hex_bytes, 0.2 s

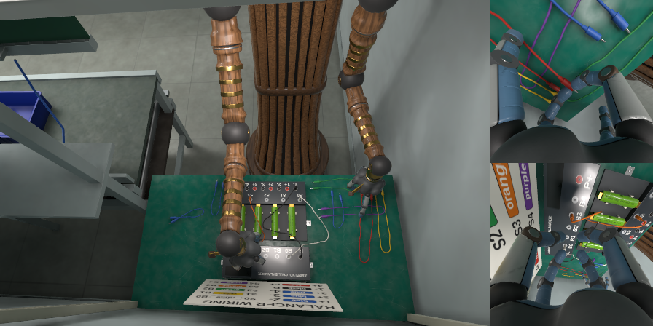R -102 1215 143, 15 99 3, 57 -11 81, 40, tips 0 -30 179, 30 0 179, 0 30 179, -29 0 179. L 414 1424 438, -1 100 -6, -98 0 18, 5, tips 0 13 161, 116 0 177, 1 -12 161, -116 0 176. Base. Camera 1466, -9 92 39, 99 10 0

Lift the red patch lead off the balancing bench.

7FC80D802800800800CA58007E380181B7FF8008018187FE7E67FD7FF84381C74D7D985A88CFFF800800800800800800800800800800800800800800800
